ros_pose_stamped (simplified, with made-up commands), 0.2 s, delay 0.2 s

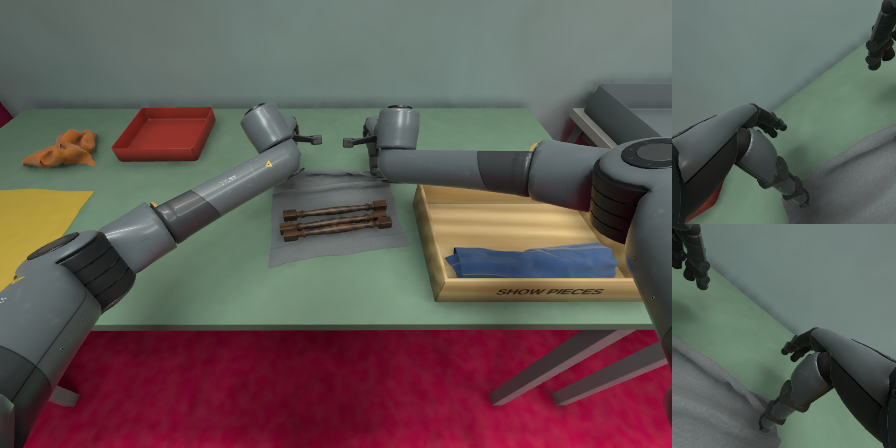R 780 -89 68, 26 1 -97, 96 3 26, 92, tips 17 -9 123, 28 99 125, 6 100 125, -17 100 121. L 780 113 69, 26 -1 -97, -96 -5 -26, 92, tips 17 9 123, 28 -100 125, 6 -100 125, -17 -100 121. Base. Head 0 49. Camera 128 0 536, 66 0 -75, 0 -100 0
right_pose: {position: {x: 0.7799, y: -0.0886, z: 0.0675}, orientation: {x: 0.690, y: 0.712, z: 0.095, w: 0.091}}
right_gripper: {position: 0.0920}
right_thumb: {thumb_x: 0.0167, thumb_y: -0.0088, thumb_z: 0.1231}
right_index: {index_x: 0.0284, index_y: 0.0995, index_z: 0.1247}
right_middle: {middle_x: 0.0056, middle_y: 0.0998, middle_z: 0.1248}
right_ring: {ring_x: -0.0173, ring_y: 0.0998, ring_z: 0.1214}
left_pose: {position: {x: 0.7797, y: 0.1128, z: 0.0692}, orientation: {x: -0.717, y: 0.685, z: -0.099, w: 0.088}}
left_gripper: {position: 0.0919}
left_thumb: {thumb_x: 0.0172, thumb_y: 0.0085, thumb_z: 0.1233}
left_index: {index_x: 0.0284, index_y: -0.0998, index_z: 0.1252}
left_middle: {middle_x: 0.0056, middle_y: -0.0999, middle_z: 0.1248}
left_ring: {ring_x: -0.0173, ring_y: -0.0998, ring_z: 0.1212}
base: {forward: 0.0000, left: 0.0000, turn_left: 0.000}
head: {pan: 0.002, tilt: 0.849}

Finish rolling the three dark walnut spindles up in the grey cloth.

right_pose: {position: {x: 0.7490, y: -0.0966, z: 0.0967}, orientation: {x: 0.677, y: 0.735, z: 0.020, w: 0.019}}
right_gripper: {position: 0.0897}
right_thumb: {thumb_x: 0.0167, thumb_y: -0.0065, thumb_z: 0.1236}
right_index: {index_x: 0.0289, index_y: 0.0994, index_z: 0.1247}
right_middle: {middle_x: 0.0056, middle_y: 0.0996, middle_z: 0.1247}
right_ring: {ring_x: -0.0173, ring_y: 0.0999, ring_z: 0.1214}
left_pose: {position: {x: 0.7356, y: 0.1092, z: 0.0998}, orientation: {x: -0.740, y: 0.672, z: -0.022, w: 0.012}}
left_gripper: {position: 0.0904}
left_thumb: {thumb_x: 0.0170, thumb_y: 0.0070, thumb_z: 0.1238}
left_middle: {middle_x: 0.0056, middle_y: -0.0997, middle_z: 0.1246}
left_ring: {ring_x: -0.0169, ring_y: -0.1000, ring_z: 0.1212}
head: {pan: 0.003, tilt: 0.848}
